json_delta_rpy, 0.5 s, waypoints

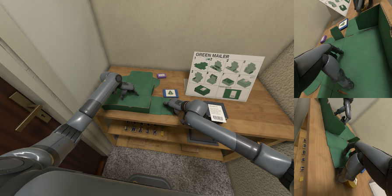R 549 -91 9, 23 4 -97, 61 77 17, 27, tips 19 17 107, 27 77 109, 6 44 75, -13 40 66. L 624 206 14, 1 1 -100, -57 82 0, 70, tips 17 11 121, 29 -106 123, 6 -44 75, -13 -41 67. Base. Head 8 50. Camera 121 9 616, 64 9 -76, 14 -99 0

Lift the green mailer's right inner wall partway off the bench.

{"right": {"position": {"x": 2.4, "y": 11.8, "z": -7.7}, "rotation": {"roll": -0.1, "pitch": 0.2, "yaw": -0.1}, "thumb": {"thumb_x": -1.2, "thumb_y": -0.3, "thumb_z": -0.2}, "index": {"index_x": 0.5, "index_y": -0.2, "index_z": 0.1}, "middle": {"middle_x": 0.0, "middle_y": 0.1, "middle_z": -0.5}, "ring": {"ring_x": -0.1, "ring_y": 0.0, "ring_z": -0.4}}, "left": {"position": {"x": -1.2, "y": 1.2, "z": -19.1}, "rotation": {"roll": -0.3, "pitch": 0.4, "yaw": -0.5}, "grip": 0.57, "thumb": {"thumb_x": 0.6, "thumb_y": -4.9, "thumb_z": 1.0}, "index": {"index_x": 0.0, "index_y": -2.8, "index_z": -1.9}, "middle": {"middle_x": 0.0, "middle_y": -0.2, "middle_z": 0.0}, "ring": {"ring_x": 0.0, "ring_y": 0.0, "ring_z": -0.1}}, "base": {"forward": 0.0, "left": 0.0, "turn_left": -0.1}, "head": {"pan": 0.1, "tilt": 0.0}}
